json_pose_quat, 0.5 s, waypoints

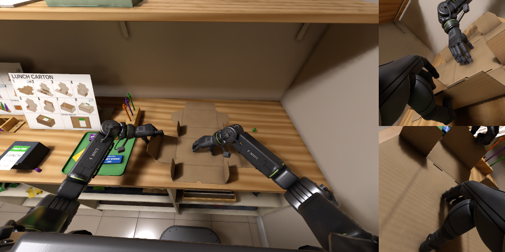R 479 -49 13, 1 3 -100, 18 98 3, 81, tips 13 -10 104, 18 89 104, 4 90 106, -10 90 102, -24 88 86. L 496 176 82, 16 -41 -90, -28 85 -44, 27, tips 14 -13 90, 13 -69 91, 5 -37 62, -8 -33 55, -18 -33 50. Base. Head 3 50. Camera 127 4 631, 64 3 -77, 5 -100 0
{"right": {"position": [0.479, -0.049, 0.013], "rotation": [0.003, 0.091, 0.996, 0.013], "gripper": 0.081, "thumb": [0.013, -0.010, 0.104], "index": [0.018, 0.089, 0.104], "middle": [0.004, 0.090, 0.106], "ring": [-0.010, 0.090, 0.102], "little": [-0.024, 0.088, 0.086]}, "left": {"position": [0.496, 0.176, 0.082], "rotation": [0.049, -0.159, 0.961, -0.220], "gripper": 0.027, "thumb": [0.014, -0.013, 0.090], "index": [0.013, -0.069, 0.091], "middle": [0.005, -0.037, 0.062], "ring": [-0.008, -0.033, 0.055], "little": [-0.018, -0.033, 0.050]}, "base": [0.000, 0.000, 0.000], "head": [0.053, 0.872]}

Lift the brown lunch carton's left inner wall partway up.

{"right": {"position": [0.478, -0.049, 0.006], "rotation": [0.002, 0.091, 0.996, -0.001], "thumb": [0.013, -0.011, 0.103], "middle": [0.003, 0.092, 0.106], "ring": [-0.011, 0.090, 0.102]}, "left": {"position": [0.496, 0.154, 0.078], "rotation": [0.063, -0.118, 0.972, -0.196], "gripper": 0.030, "thumb": [0.014, -0.009, 0.090], "index": [0.013, -0.068, 0.091], "middle": [0.005, -0.036, 0.062], "ring": [-0.008, -0.033, 0.056]}, "base": [0.000, -0.001, 0.000], "head": [0.050, 0.871]}
